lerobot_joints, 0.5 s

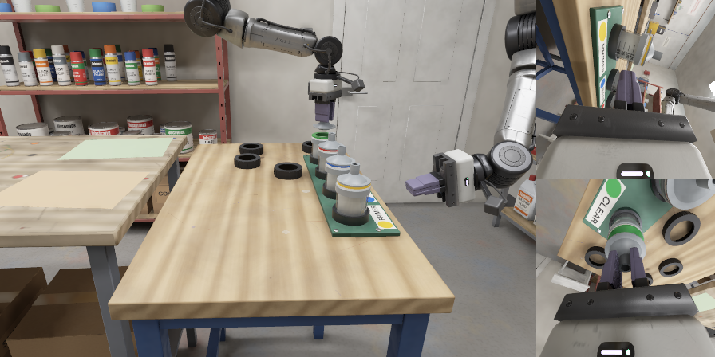R joints -32 28 -75 111 -25 -78 29, -105 -70 1002, 0 0 -100, 80 -61 0, 17. L joints -1 22 -48 66 123 -52 -41, 237 54 932, 0 -97 -25, 0 -25 97, 0. Torso joints 709. Base. Camera 870 -251 1210, -93 2 -37, 2 100 0
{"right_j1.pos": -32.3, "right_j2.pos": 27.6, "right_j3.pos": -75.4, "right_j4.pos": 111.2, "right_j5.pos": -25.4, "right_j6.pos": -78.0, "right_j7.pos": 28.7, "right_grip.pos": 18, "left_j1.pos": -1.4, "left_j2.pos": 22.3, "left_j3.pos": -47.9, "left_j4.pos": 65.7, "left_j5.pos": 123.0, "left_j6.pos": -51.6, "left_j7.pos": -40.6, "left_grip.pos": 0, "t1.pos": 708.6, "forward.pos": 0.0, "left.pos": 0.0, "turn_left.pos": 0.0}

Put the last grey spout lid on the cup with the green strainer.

{"right_j1.pos": -31.6, "right_j2.pos": 27.0, "right_j3.pos": -74.9, "right_j4.pos": 108.0, "right_j5.pos": -24.7, "right_j6.pos": -75.5, "right_j7.pos": 29.2, "right_grip.pos": 12, "left_j1.pos": -1.5, "left_j2.pos": 22.3, "left_j3.pos": -47.9, "left_j4.pos": 65.7, "left_j5.pos": 123.0, "left_j6.pos": -51.6, "left_j7.pos": -40.6, "left_grip.pos": 0, "t1.pos": 708.6, "forward.pos": -0.1, "left.pos": 0.0, "turn_left.pos": 0.0}
